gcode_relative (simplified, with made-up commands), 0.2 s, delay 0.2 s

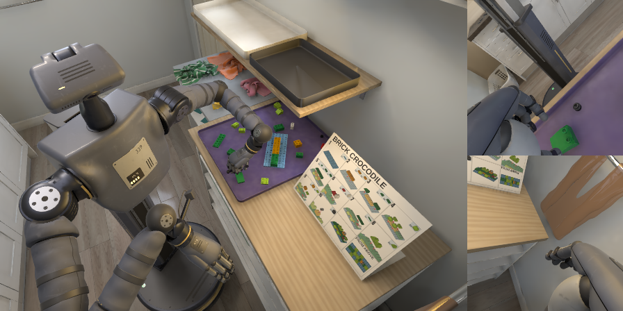R 419 -75 204, 0 0 -100, 99 15 0, 96, tips 15 -12 123, 21 106 124, 4 106 125, -13 107 122, -28 104 102. L 246 338 68, 0 0 -100, 68 73 0, 27, tips 15 -17 125, 15 -75 126, 7 -43 74, -10 -40 66, -21 -39 59. Base. Camera 676 -266 976, -40 54 -74, 85 53 -7

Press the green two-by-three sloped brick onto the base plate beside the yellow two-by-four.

T2 G91 G1 X0.6 Y2.5 Z-17.7 A0.0 B0.0 C-0.6 S27.3
